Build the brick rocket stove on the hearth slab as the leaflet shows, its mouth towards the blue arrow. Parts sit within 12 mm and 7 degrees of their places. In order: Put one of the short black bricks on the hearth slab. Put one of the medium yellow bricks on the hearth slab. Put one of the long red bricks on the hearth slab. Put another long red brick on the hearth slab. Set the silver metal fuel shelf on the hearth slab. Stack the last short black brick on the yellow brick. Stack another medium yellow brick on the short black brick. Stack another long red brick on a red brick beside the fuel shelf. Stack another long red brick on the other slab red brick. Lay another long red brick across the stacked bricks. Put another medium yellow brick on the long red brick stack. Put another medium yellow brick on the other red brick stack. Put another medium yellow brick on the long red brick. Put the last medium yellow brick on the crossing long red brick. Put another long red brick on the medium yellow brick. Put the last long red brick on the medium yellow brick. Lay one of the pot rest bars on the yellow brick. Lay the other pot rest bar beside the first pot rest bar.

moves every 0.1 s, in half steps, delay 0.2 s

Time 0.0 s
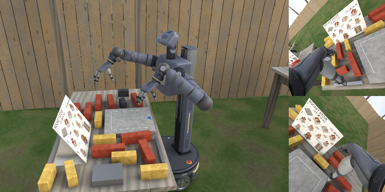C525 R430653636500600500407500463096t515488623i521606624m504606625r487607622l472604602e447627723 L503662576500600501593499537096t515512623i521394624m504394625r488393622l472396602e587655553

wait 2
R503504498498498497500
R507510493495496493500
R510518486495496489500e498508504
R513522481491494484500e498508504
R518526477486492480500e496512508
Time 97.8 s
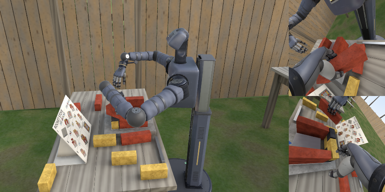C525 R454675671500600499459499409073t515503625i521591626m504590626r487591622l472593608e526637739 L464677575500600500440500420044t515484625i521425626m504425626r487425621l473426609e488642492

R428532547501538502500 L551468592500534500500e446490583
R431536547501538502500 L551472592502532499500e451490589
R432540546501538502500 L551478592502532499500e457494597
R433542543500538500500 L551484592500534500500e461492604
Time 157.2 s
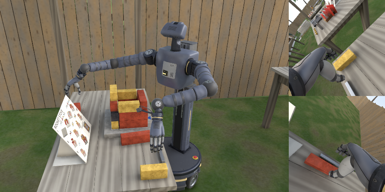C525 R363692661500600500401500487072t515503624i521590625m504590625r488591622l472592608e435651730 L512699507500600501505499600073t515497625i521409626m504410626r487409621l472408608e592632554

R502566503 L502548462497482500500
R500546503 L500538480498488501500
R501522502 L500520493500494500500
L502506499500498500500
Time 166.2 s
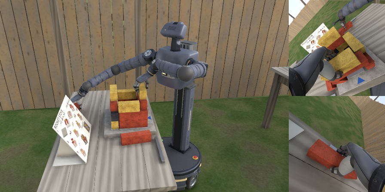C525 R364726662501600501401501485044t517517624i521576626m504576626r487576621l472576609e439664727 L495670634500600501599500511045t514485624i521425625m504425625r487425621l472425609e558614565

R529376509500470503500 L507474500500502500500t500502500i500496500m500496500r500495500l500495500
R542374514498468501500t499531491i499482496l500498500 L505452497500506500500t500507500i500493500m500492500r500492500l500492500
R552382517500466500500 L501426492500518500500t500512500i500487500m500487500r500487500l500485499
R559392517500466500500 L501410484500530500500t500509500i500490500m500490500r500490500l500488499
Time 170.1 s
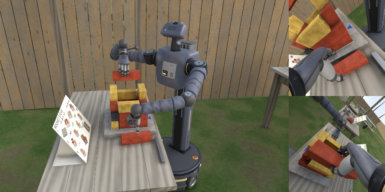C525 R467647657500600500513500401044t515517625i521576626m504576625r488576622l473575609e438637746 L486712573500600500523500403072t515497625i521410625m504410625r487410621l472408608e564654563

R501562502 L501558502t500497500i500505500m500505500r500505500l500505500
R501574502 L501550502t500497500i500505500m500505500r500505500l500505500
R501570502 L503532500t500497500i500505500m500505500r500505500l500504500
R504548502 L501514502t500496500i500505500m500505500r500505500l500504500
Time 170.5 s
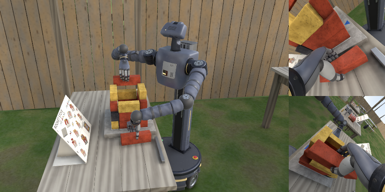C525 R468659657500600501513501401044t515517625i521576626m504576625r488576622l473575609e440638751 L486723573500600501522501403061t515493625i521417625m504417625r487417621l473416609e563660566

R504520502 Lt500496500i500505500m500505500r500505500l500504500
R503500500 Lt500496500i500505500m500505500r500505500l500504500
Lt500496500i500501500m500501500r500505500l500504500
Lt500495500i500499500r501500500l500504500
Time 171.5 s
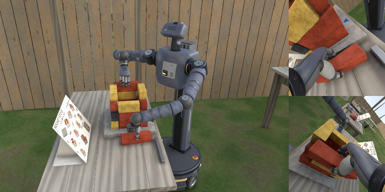C525 R468669658500600500513500401044t515517625i521576626m504576625r488576622l472575609e443639756 L486727574500600500522500402045t515484624i521424625m504424625r487424621l472424609e562662567

R502498499t499508499i500496499m500497499r500499500l500499500 L502482499l501503500
Rt500499500i500501500m500501500r500501500l500501500 L502462499
Rt500499500i500503500m500503500r500503500l500503500 L498432501e509466481
R502492503t500498499i500504500m500504500r500504500l500504500 L496406505500502503500t500468491r501504500l500501500e509456479
R502474503t500498499i500505500m500505500r500505500l500505500 L496384508e505452479
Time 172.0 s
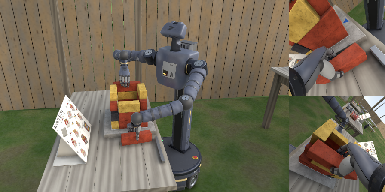C525 R468669657499600500513500401047t515514625i521576625m504576625r488576622l472575609e443639756 L487725573500600500522500402044t517484625i521425626m504425625r487425621l473426609e563661567

R500450503t500490499i500511500m500511500r500511500l500512500 L497380512500504500500e500446483
R488428504500508500500t500491500i500509500m500509500l501509500 L494380516e498446487
R471418508500518500500t500494500 L494386522500504500500e494450492
R442440515502526499500t500499501l500502499 L491388529500504500500t499468491r500505499e488452497
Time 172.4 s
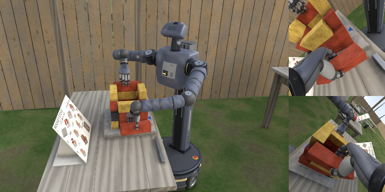C525 R468663657499600500513500401058t515510624i521582626m504582625r488583622l472583610e442639754 L486704574499600500520500402044t517484625i521425626m504425626r488426622l473426609e564651563

R414472520502532499500 L487388534e486452500
R396500523500534500500t500501500 L486392539500502500500e478452504
R393518523498532501500l500501500 L484394543500504500500e476448507
R396528523500532503500 L483398549500504500500t498468491i500518496e469446512
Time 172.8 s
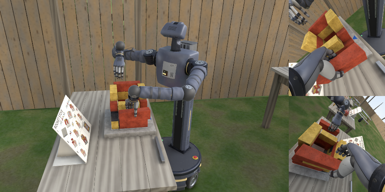C525 R456651659500600501495501400069t515504624i521588625m504588625r488589622l472590609e442636755 L484682580500600500518500402044t517484625i521425626m504425626r487426622l473426609e562642561

R398534522501534502500 L483400552502504499500e470452517
R399538521501534502500 L482404557e465450520
R402542521498534501500 L479408560500502500500e466450524
R404542520498532501500 L478418562500502500500e465456527
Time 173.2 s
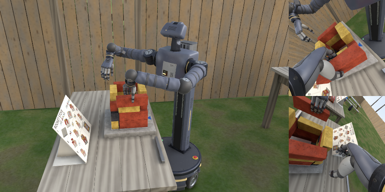C525 R433656663500600501471501404068t515505624i521588625m504588625r488589622l472591609e447633762 L480662590500600500515500401044t516484625i521425626m504425626r487426622l473426609e556631564

R404544520500532503500 L482436560500502500500e467462526
R404546517501534502500 L487468547500502500500
R407550518501534502500 L491494529
R407552518500532503500 L497504512
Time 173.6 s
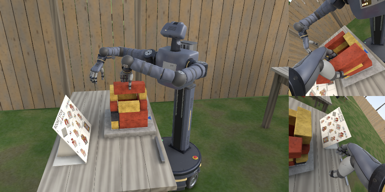C525 R411666668500600500449501414069t515505624i521588625m504588625r488589622l472591609e447634763 L475646602500600500513500401044t516484625i521425626m504425626r487426622l473426609e549622569

R406552516498532501500
R408554516498534501500
R411554517500534503500 Lt498467491l501501500
R411558517501534502500
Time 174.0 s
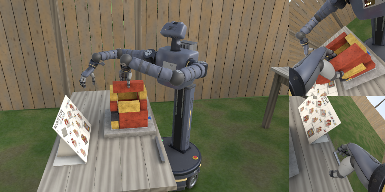C525 R390677671501600500429501429069t515505624i521588625m504588625r488589622l472591609e445638759 L474647606501600500513500401044t515484625i521425626m504425626r487426622l473426609e547623570

R412560514501532502500
R413564513500532503500
R414566515500534503500
R420570515500534503500e480532438
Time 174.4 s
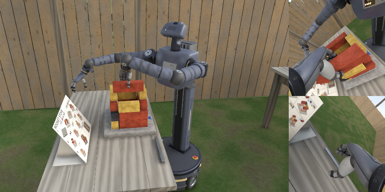C525 R370689675501600501414501449069t515505624i521588625m504588625r488589622l472591609e441645750 L474647606500600500513500401044t515484625i521425626m504425626r487426622l473426609e547623570

R425572512500532503500
R438574510500530503500
R455572505500528500500
R472558503501522502500
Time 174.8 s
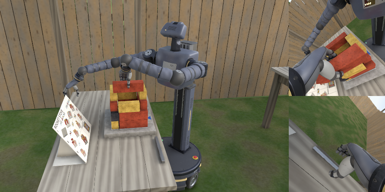C525 R353704678501600500404501471069t515505624i521588625m504589625r488589622l472591609e437653738 L474647606500600500513500401044t515484625i521425626m504425626r487426622l473426609e547623570

R487542499500514503500
R496522498
hold
hold
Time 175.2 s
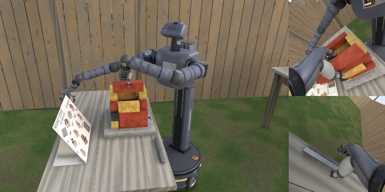C525 R345718679501600501401501487069t515505624i521588625m504589625r488589622l472591609e436658727 L474647606500600500513500401044t515484625i521425626m504425626r487426622l473426609e547623570

hold
R503498500
hold
hold
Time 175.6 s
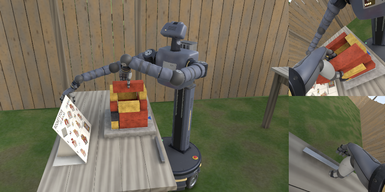C525 R345719679500600500401500487069t515505624i521588625m504589625r488589622l472591609e437659726 L474647606500600500513500401044t515484625i521425626m504425626r487426622l473426609e547623570

L502490503l499501500
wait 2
L504490502
hold
R503498500500502500500t500506500i500495500m500495500r500496500l500494501 L505496504498502501500
R501502502 L505508507t498469491i500517496m501510497l501502500
R501506502t500506500i500495500m500495500r500496500l500495500 L506530508498502501500
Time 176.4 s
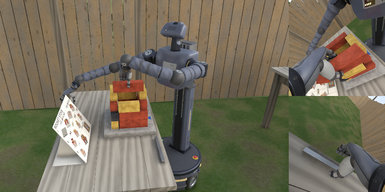C525 R345719679500600500401500487068t515505624i521588625m504588625r488589622l473590609e437659726 L474647606500600500513500401044t515484625i521425626m504425626r487426622l473426609e547623570

R501506502t500505500i500495500m500495500r500495500l500497500 L505554504498502501500
R503506500t500505500i500495500m500495500l500497500 L504570502t499469492i500515497r500504499l500501500
R503506500t500504500i500495500m500495500r500495500l500496500 L503574500e511538492
R501506502t500504500i500495500m500495500r500495500 L501558502e507524495
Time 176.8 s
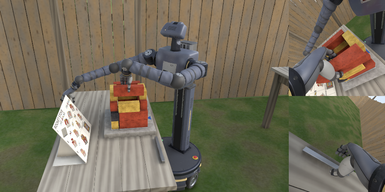C525 R345720679500600500401500488054t515512624i521581625m504582625r488583622l473583609e437659725 L474657607500600499511499401044t514485625i521426626m504425626r487425622l473426609e548627569

R501504502t500504500i500495500m500495500r500495500l500497500 L502530503
R501504502t500504500i500495500m500495500r500495500l500496500 L502506503
R502506503t500504500i500495500m500495500r500494500 L504496502
R502506503t500503500i500495500m500495500r500494500l500496500
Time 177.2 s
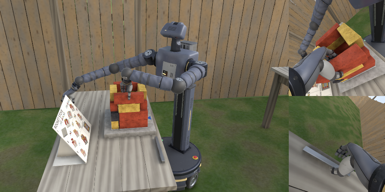C525 R345722679500600500401500488043t515517624i521575625m504575625r488577622l473579609e437660725 L474669607500600499511499401044t514485625i522426626m504425626r487425622l473425609e549634568

R501506502t500503500i500495500m500495500r500494500l500496500
R501518502t500504500i500495500m500495500r500494500
R501542502i500495500m500495500r500494500l500496500
R501552502t500504500i500495500m500495500r500494500l499496500
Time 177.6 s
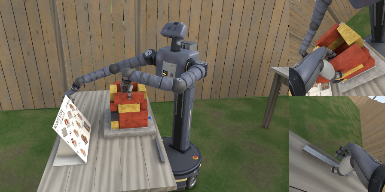C525 R345724679500600500401500488033t515521624i521569625m504569625r488570622l473574609e437661724 L474669607500600499511499401044t514485625i522426626m504425626r487425622l473425609e550634568

R503542500t500504500i500495500m500495500r500494500l499496500 Lt501470493m500509498
R503524500t500504500i500495500m500495500r500494499l500495500
Rt500504500i500499500m500495500r500499499l500495500
Rt500504500m500495500l500494500
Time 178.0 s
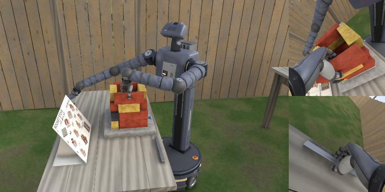C525 R345733680500600500401500488023t515526624i521563626m504563625r488563622l472569609e438664720 L474669607500600499511499401044t514485625i522426626m504425626r487425622l473425609e550634568

Rt500504500m500498500l500494500
Rt500505499i500495499m500499499l500492500
Rt501516495i500490497m500496498r500499500
Rt502525491i499485495m500493497r500498499
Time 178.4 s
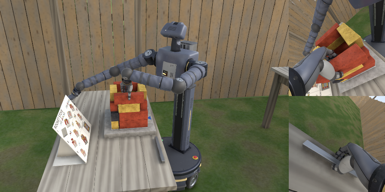C525 R345734680500600500401500488019t515528625i521563626m504560626r488562621l472562610e438665720 L475669607500600499511499401044t514485625i522426626m504426626r487425622l473425609e550634568

Rt502526490i499486495m500492496r500497499
Rt502526490i499484494m500490496l500498500 Lt502469492r501504499
hold
Rm501490496
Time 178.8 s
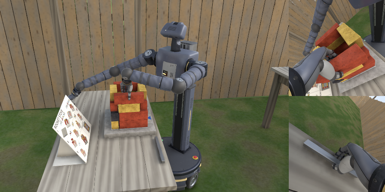C525 R345734680500600500401500488015t515531624i521560625m504560625r488561621l472557609e438665720 L475669607500600499511499401044t514485625i522426626m504426626r487425622l473425609e550634568

Rr500499500
hold
R498498501
hold
hold
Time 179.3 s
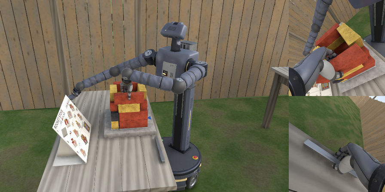C525 R345734680500600500401500488014t515531624i521560625m504560625r488561621l472555610e438665720 L474669607500600499511499401044t514485625i522426626m504426626r488425621l473425609e549634568

hold
R506480498 L501498502t501484498i499508499m500504499r500502500l500501500
R514460495 Lt500499500i500501500m500501500r500500501l500499500
R525436490e496472550 Lt500501500i500498500m500498500r500498500l500498500
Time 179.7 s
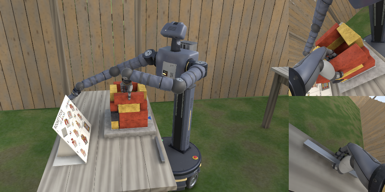C525 R345734680500600500401500488014t516531624i521560625m504560625r488561621l472555609e438665719 L474669607500600499511499401044t514485625i522426626m504426626r488425621l473425609e549634568

R538422485 L503494500t500502500i500497500m500497500r500497500l500497500
R551412478 L503476500500498500500t500502500i500496500m500496500r500496499l500496500
R560408474 L503452498500494500500t500505500i500493500m500493500r500492500l500494500
R563408472 L507428493500482500500t500509499i500488499m500489499r500488500l500489500
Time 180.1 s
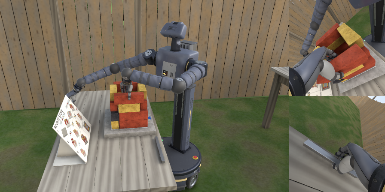C525 R350723677500600500401500488014t516531624i521560625m504560625r488561621l472555609e438660729 L474668607499600499511499401049t515488625i522424626m504424626r488424622l473424609e550634568

R568410471 L514416485500470500500t500506499r500491500
R571412469 L530422466500464500500i500494500
R573412468 L544442449500462500500t501500500m500498500l500497499e570468464
R576416465 L557480435502462499500e589490459
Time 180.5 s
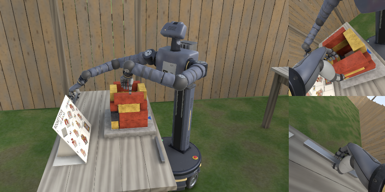C525 R363705672500600500401500488014t516531624i521560625m504560625r488561621l472555609e438654739 L476655606500600499524499403067t514495624i521413625m504413625r488412622l473412609e552628566

R578418464 L563516430502464499500e597510460
R579422466 L563542430500464500500t500499500e600526465
R580424465 L558554434500462500500e599530473
R582428463e489486478 L555560439500462500500e595528481
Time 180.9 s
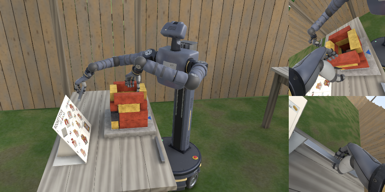C525 R379687665500600500401500488014t516531624i521560625m504560625r488561621l472555609e438649741 L487649593500600499550499413069t515496624i521411626m504411625r488411622l473409609e570625558

R584430462e488486469 L553564440500462500500e592528488
R585432461e486488460 L550566442500464500500e587526494
R589436459 L549570445500464500500e586526500
R589438459e483484446 L548572446500462500500
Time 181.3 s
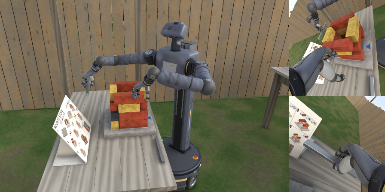C525 R396673658500600500401500488014t516531624i521560625m504560625r488561621l472555609e436647738 L498662580500600499572500431069t515495624i521411626m504411625r488411621l473409608e590631554

R591440459e483464448 L546574447500462500500
R594444460e484450443 L545576450500464500500
R596448456e488428445 L545578453500464500500e539514509
R598454454e492408447 L543580454500462500500e555518515
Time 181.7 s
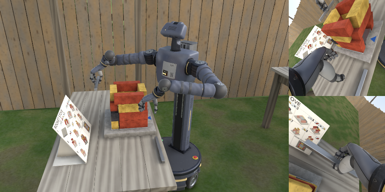C525 R415660650500600500401500488014t516531624i521560625m504560625r488561621l472555609e433643727 L509678568500600500588500453069t515495624i521411626m504411625r488411621l473409608e607637555

R597458457e499398444 L541580454498462501500e550518515
R600468458e507404438 L538584460498462501500
R600476458e514414431 L533586464500464500500
R593488458e520422432 L526584471500466500500
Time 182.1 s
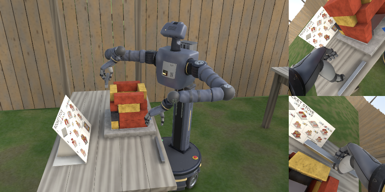C525 R436651641500600500401500488014t516531624i521560625m504560625r488561621l472555609e431625715 L518695558500600500598500480069t515495624i521411626m504411625r488411621l473409608e620641558

R582500463e524428441 L519576479500470500500
R559512475e522446459 L512560489500476500500
R537518486e515466477 L507542495498484501500
R515514494e507484490 L500522500498492501500
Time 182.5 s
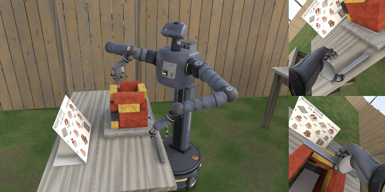C525 R456649632500600500401500488014t516531624i521560625m504560625r488561621l472555609e435608701 L524713551501600501600499505069t515495624i521411626m504411625r488411621l473409608e624645560

hold
Rt501525490r500498499
R501496502500498500500
hold
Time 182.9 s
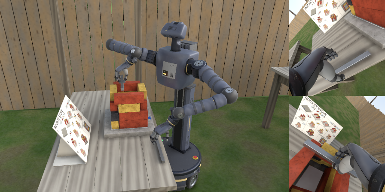C525 R461652630500600500401500488014t516531624i521560625m504560625r488561621l472555609e438603698 L524719551500600500599500513069t515495624i521411626m504411625r488411621l473409608e624647560

R500498500
hold
L500500500
L499500498
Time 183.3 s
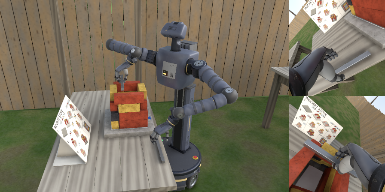C525 R461651630500600500401500487014t516531624i521560625m504560625r487560621l472555609e438603698 L524719551500600500599500513069t515495624i521411626m504411625r488411621l473409608e624647560

hold
hold
hold
R498508501500498500500 L500504500t500494500i500504500m500505500r500505500l500506501
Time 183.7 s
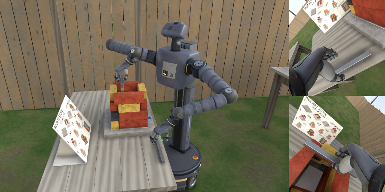C525 R461652630500600500401500487014t516531624i521560625m504560625r487560621l472555609e438603698 L524719550500600500599500513069t515495624i521411626m504411625r488411621l473409608e624647560

R498522501499494498500e499500508 L500506500
R498532501e501490509 L501508502t500494500i500504500m500505500r500505500l499506500
R500532500e505484504 L500508503t500495500i500504500m500505500r500505500l499504500
R500526500e506488498 L501508502t500495500i500504500m500505500r500505500l499504500
R500518500e506490498 L500506500t500496500i500504500m500505500r500505500l500505500
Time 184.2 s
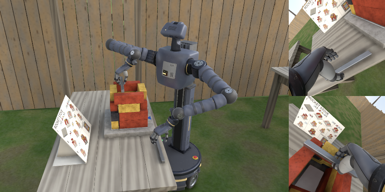C525 R460656630501600500401501485014t516531624i521560625m504560625r487560621l472555609e437603699 L524720550500600500599500513059t515489624i521415626m504416625r488416621l473415609e624647560

L500506500t500496500i500505500m500505500r500505500
R501500502 L498508501t500496500i500505500m500505500r500505500l500504500
L500508500i500505500m500505500r500505500l500505500
L501506502t500497500i500506500m500505500r500505500l500505500
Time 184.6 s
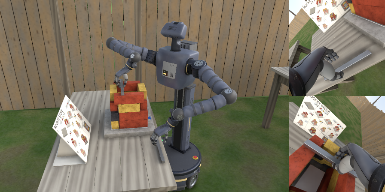C525 R460660630501600500401501485014t516531624i521560625m504560625r487560621l472555609e438601699 L524722551500600500599500513048t515484624i521420626m504422625r488422622l473421609e623648560

L501506502t500497500i500506500m500505500r500505500l500505500
L500512500t500496500i500506500m500505500r500505500l500505500
L500534500i500506500m500505500r500505500l500505500
L500554500t500496500i500506500m500505500r500505500l500505500
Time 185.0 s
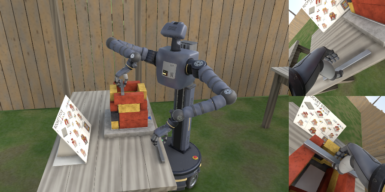C525 R460660630501600500401501485014t516531624i521560625m504560625r487560621l472555609e438601699 L524723551500600500599500513038t515481624i521427626m504428625r488428622l473427609e623649560

L501550502t500496500i500506500m500505500r500505500l500505500
Rt500525491m501489495r501499500 L501534502t499496500i500506500m500505500r500505500l500505500
L500516500t499496500i500506500m500505500r500505500l500505500
Lt500496500i500507500m500505500r500505500l500505500
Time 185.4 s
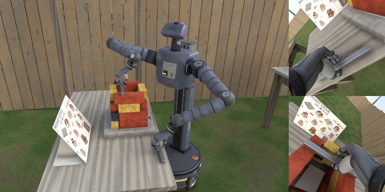C525 R460660630501600500401501485014t516531624i521560625m504560625r487560621l472555609e438601699 L524732551500600500599500512027t516476624i521434626m504435625r488435622l473433609e621652560

Lt500496500i500501499m500499500r500505500l500505500
Lt500495500m500498500r500505500l500505500
Lt501490498i499507498m500503499r500502499l500505500
Lt502480494i499513497m500507498r500504499
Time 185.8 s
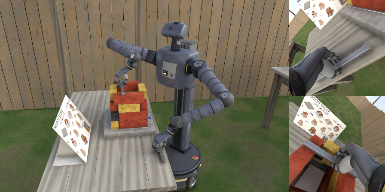C525 R460660630501600500401501485014t515530624i521559625m505560625r488561621l472555609e438601699 L524734551500600500599500513018t515473624i521440626m504439626r488440622l473439609e620653561

Lt503472489i499517494m500509496r500505498
Lm501507497
Lt503472489i499518493m501508497l500502500
hold
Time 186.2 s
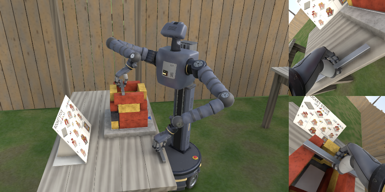C525 R460660630501600500401501485014t515530624i521559625m505560625r488561621l472555609e438601699 L524734551500600500599500513015t515471624i521441626m504441625r487441622l473444609e620653561

Lt502472489
hold
R500500500
R500502500t502526490
hold
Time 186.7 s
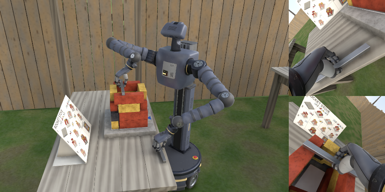C525 R460660630501600500401501485014t515530624i521559625m505560625r488561621l472555609e438601699 L524734551500600500599500513014t516471624i522442626m504441625r487442622l473446609e620653561

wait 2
Le506520508
Le512530513
Le512534516
Le509534516
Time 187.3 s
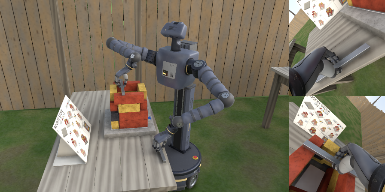C525 R460660630501600500401501485014t515530624i521559625m505559625r488561621l472555610e438601699 L524734551500600500599500513014t516471624i522441626m504441625r487442622l473446609e621655561

L499500498e510536517
Le508538519
Le508538521
L500500500e506538523
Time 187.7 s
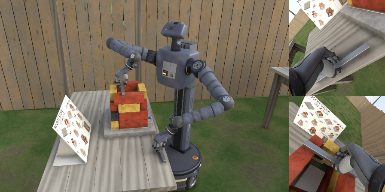C525 R460660630501600500401501485014t515530624i521559625m505560625r488561621l472555610e438601699 L524734551500600500599500512014t516471624i522442626m504441625r487442622l473446609e623662565

Le505540524
Le501544526
Le500544527
L500500500t501472489i498518492m500507497r501504499e498532521
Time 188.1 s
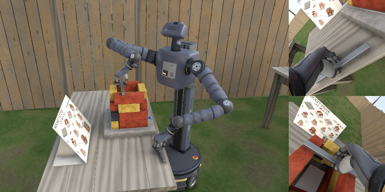C525 R460660630501600500401501485014t515530624i521559625m505560625r488561621l472555610e438601699 L524734551500600500599500512014t516471624i522442626m504441625r487442622l473446609e624671569

Le500514510
hold
hold
R500500500t502523492i499486495m500491496 L500482500
